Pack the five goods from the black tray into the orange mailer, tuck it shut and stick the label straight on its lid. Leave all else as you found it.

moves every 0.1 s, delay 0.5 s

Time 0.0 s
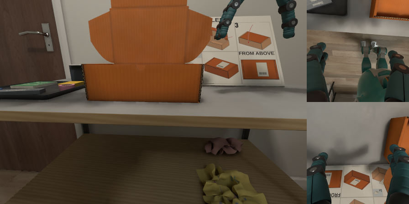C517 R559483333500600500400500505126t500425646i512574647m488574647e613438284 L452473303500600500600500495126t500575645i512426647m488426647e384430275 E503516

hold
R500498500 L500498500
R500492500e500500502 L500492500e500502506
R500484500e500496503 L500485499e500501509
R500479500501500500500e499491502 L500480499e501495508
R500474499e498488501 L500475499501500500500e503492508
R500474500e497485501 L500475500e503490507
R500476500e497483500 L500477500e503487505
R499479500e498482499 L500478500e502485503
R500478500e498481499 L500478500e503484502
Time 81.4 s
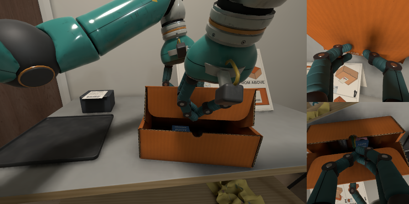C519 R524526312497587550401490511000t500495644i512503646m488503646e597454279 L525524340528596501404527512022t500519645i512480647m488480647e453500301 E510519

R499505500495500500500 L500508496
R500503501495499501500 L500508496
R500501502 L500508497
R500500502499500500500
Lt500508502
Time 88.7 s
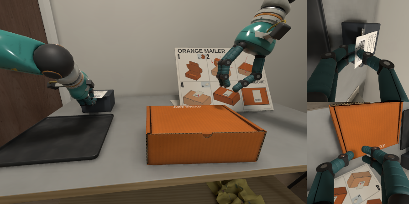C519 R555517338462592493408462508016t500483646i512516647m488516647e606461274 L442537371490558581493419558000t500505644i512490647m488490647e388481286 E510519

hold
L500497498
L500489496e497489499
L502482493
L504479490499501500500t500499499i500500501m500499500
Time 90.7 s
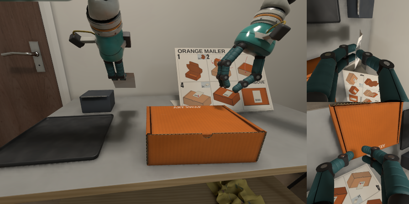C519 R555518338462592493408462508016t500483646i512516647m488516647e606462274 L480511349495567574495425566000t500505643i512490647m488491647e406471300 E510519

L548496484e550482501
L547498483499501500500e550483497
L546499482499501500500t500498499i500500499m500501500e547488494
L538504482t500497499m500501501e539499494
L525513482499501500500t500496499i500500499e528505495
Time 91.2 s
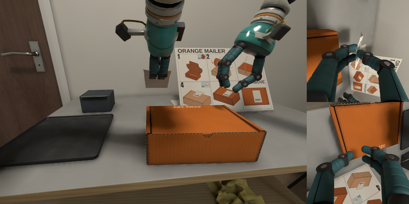C519 R555518338462592493408462508016t500483646i512516647m488516647e606462274 L507509339496569573496427568000t500505643i512492647m488492646e433466308 E510519

L513521482t500495498i500501498m500503500e518501496
L505524483500500499500i500503498m500505499e512502497
L501526483t500496499i500505498m500506498e509510498
L501527483
L501524484
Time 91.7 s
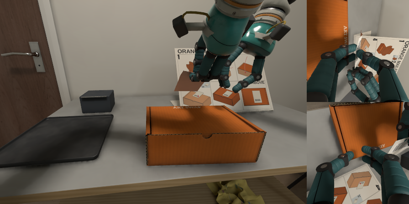C519 R555518338462592493408462508016t500483646i512516647m488516647e606462274 L530510330496570571497429570000t500505643i512491647m488490647e459460307 E510519

L500521487e508510498
L500514491e506501498
hold
hold
hold
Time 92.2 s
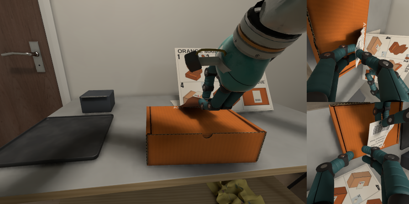C519 R555518338462592493408462508016t500483646i512516647m488516647e606462274 L533524320497571571496429570000t500504644i512490647m488491648e466464305 E510519

hold
hold
hold
hold
hold
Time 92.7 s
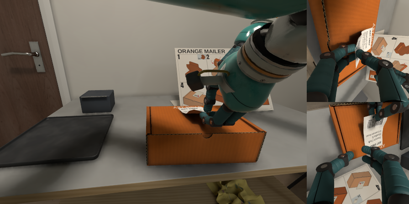C519 R555518338462592493408462508016t500483646i512516647m488516647e606462274 L533529317497571571496429571000t500504644i512490647m488491648e469466304 E510519

L500490507
L500480513
L500475516
L499474517
L499474517
L500476515500501500500
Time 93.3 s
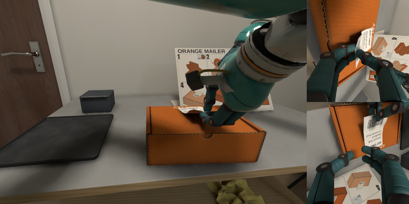C519 R555518338462592493408462508016t500483646i512516647m488516647e606462274 L533528317497571571496429571000t500504644i512490647m488491648e469466304 E510519

L501482507500504500500
L501488499500506500500
L501498493500507500500
L501507490500506500500
L501518487
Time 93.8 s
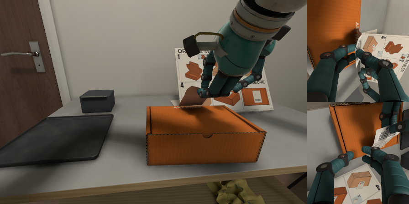C519 R555518338462592493408462508016t500483646i512516647m488516647e606462274 L532516325497571571496429571000t500504644i512490647m488491648e464458305 E510519

L500526485
L499528484e509514499
L499528484
L499524486
L499519489
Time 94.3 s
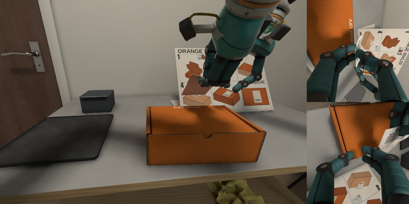C519 R555518338462592493408462508016t500483646i512516647m488516647e606462274 L533511325504571571504429571000t500504644i512490647m488491648e461456306 E510519

L500510494
L500504498
hold
hold
R489504501499498500500
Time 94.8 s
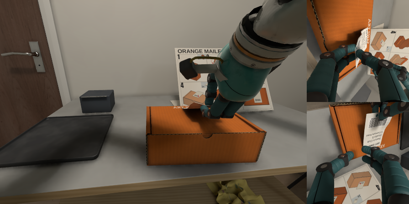C519 R555518338462592493408462508016t500483646i512516647m488516647e606462274 L533526316504571570504429571000t500504644i512490647m488491648e465464305 E510519

R477507501497495500500
R465511502495492500500
R459513502494491501500e462508522
R459516501494491501500e460509520
R464517500495492500500
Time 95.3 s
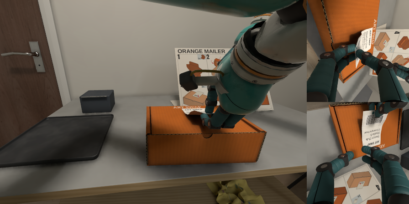C519 R555518338462592493408462508016t500483646i512516647m488516647e606462274 L533529315504571570504429571000t500504644i512490647m488491648e466466305 E510519

R476518499497495500500
R489517499
R497515499
R500511499
R500508500
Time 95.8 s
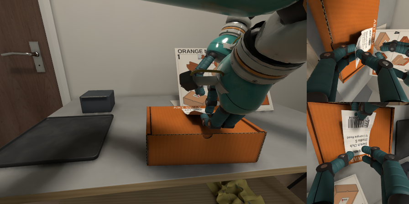C519 R539523338462591481408462500016t500483646i512516647m488516647e590466283 L533529315504571570504429571000t500504644i512490647m488491648e466466305 E510519

R499510500
Rt500496501
Rt500494503
Rt500492503
Rt500490504
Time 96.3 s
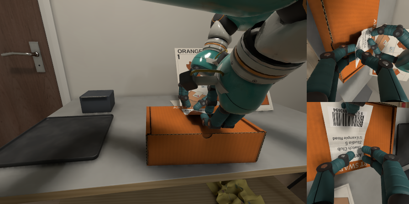C519 R530532338464590476408461496014t500485645i512516647m488516647e583471286 L533529315504571570504429571000t500504644i512490647m488491648e466466305 E510519

Rt500489505 L500499501t500500499i500502500m500501499
Rt500488505 Lt500500499i500501500m500500499
Rt500487505 Lt500501500i500499500m500499500
Rt500487505 Lt500502500i500498499m500498500
Rt500486505 Lt500503500i500497499m500496500
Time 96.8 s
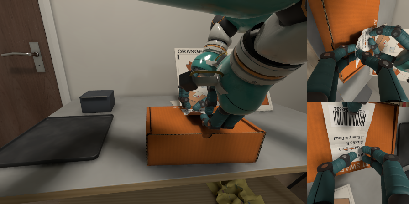C519 R530533338464590476408462496010t500489643i512516647m488516647e583472286 L533529315504571570504429571000t500504644i512490647m488491648e466466305 E510519

Rt500485505 Lt500504501i500496500m500495500
Rt500485505 Lt500512501i500489500m500488499
Rt500484505 Lt500512502i500491500m500489499
R500509499t500484505 Li500494500m500490498
Rt500483505 Lt500505501
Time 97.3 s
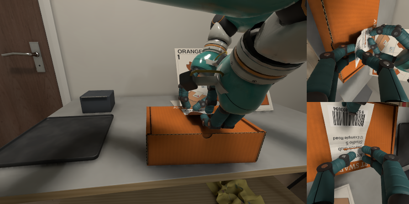C519 R530533338464590476408462496011t500487644i512516647m488516647e583472286 L533529315504571570504429571000t500505643i512488647m488490648e466466305 E510519

Rt500482506 Lm500496498
Li500501500m500498499
Rt500481506 Lm500499499
Rt500481505
Rt500481505 Lm500500499
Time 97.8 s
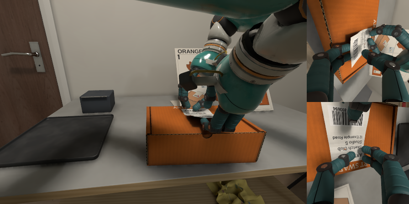C519 R530532338464590476408462496012t500486644i512516647m488516647e583472286 L533529315504571571504429571022t500518645i512478647m488480647e466466305 E510519

L501499497m500501500
L501498490
L501497482i500501500
L496496480498500499500i500503500m500501501e505490498
Rt500481504 L488497486496500498500e494483501
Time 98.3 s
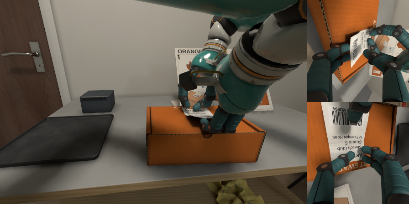C519 R530532338463590476408461496013t500485645i512516647m488516647e583471286 L533529315504571571504429571025t500520646i512478647m488478646e466466305 E510519

L473497494491499495500e468487508
L459497502486498492500m500501500e441493512
L453497506484498491500e426500510
L456498510485498491500e424506503
L468502519487498493500
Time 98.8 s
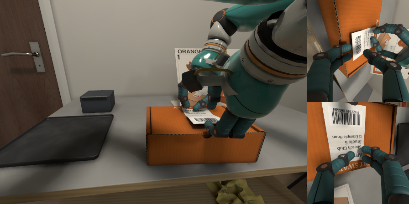C519 R530532338463590476408461495014t500485645i512516647m488516647e583472286 L532527309504572570503430571024t500520646i512479647m488479646e468464305 E510519

Rt500482505 L480504528490498495500
L489505534492499496500
L493507534493499496500
Rt500483505 L496510525495499497500
L498514514497500498500
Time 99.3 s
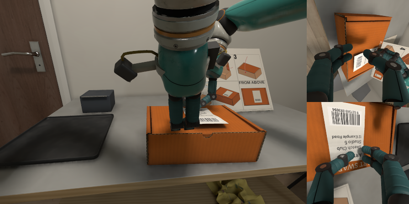C519 R530532338463590476408461495014t500484644i512516647m488516647e583471286 L512525309514584552493449585022t500520646i512481647m488480647e437461309 E510519

L499515507
L499515503
Rt500483505 L500512501
L499509502i500495503
Rt500484505 Li500491504
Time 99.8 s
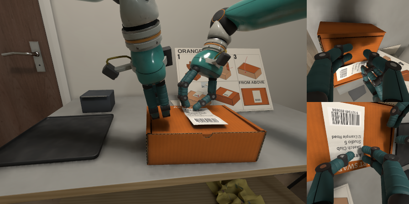C519 R529532338463590476408461495015t500484644i512516647m488516647e583471286 L505529323520590539487463592022t500520646i512481647m488480647e420464306 E510519

Li500490505
R502509500 Li500488505
R502502500 Li500487506
R501496502 Li500485506
R502499507 Li500484506
